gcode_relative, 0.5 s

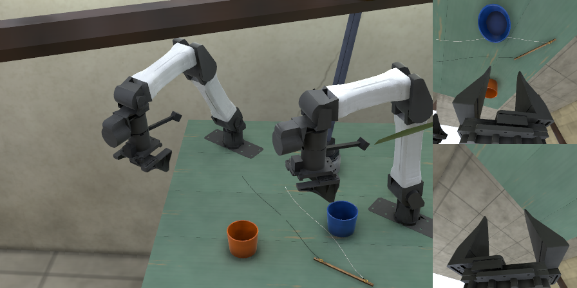R 398 -296 121, -5 1 -100, -5 100 1, 75. L 277 178 171, 2 -1 -100, 61 79 0, 54. Camera 1321 774 1126, -61 -56 -56, -65 76 -5

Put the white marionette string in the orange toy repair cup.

T2 G91 G1 X-7.5 Y1.7 Z-14.7 A0.5 B0.7 C-36.8 S41.8
